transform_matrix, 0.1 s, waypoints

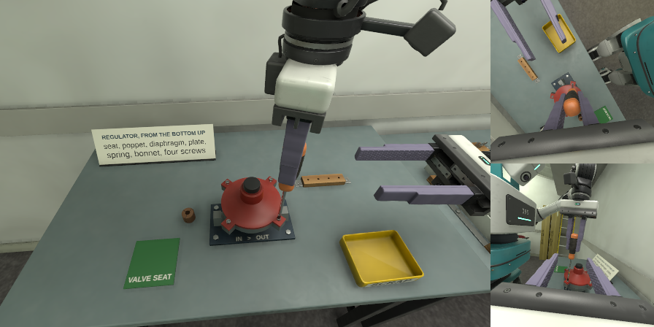R 374 -201 240, 0 100 0, 100 0 0, 71. L 377 -69 246, 0 0 -100, -94 33 0, 29. Base. Head 0 46. Camera 150 0 489, 70 0 -72, 0 -100 0
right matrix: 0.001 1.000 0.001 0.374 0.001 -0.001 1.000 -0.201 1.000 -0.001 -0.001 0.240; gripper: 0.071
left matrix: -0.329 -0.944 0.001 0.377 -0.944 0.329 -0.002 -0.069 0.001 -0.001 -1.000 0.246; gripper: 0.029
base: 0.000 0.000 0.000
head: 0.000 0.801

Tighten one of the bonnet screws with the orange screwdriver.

right matrix: -0.003 1.000 -0.006 0.375 0.014 0.006 1.000 -0.201 1.000 0.002 -0.014 0.240
left matrix: -0.289 -0.957 0.000 0.377 -0.957 0.289 -0.002 -0.068 0.002 -0.001 -1.000 0.251; gripper: 0.000
base: 0.000 0.000 -0.001
head: -0.003 0.800
